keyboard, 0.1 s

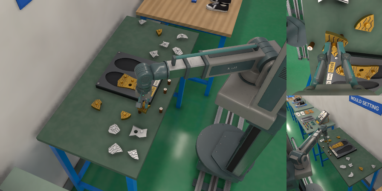R -4 1059 765, 0 100 0, -98 0 21, 13. Base. Camera 2009, 0 79 61, 100 1 0

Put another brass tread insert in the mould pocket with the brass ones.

> a9 r1 w15 e9 x13
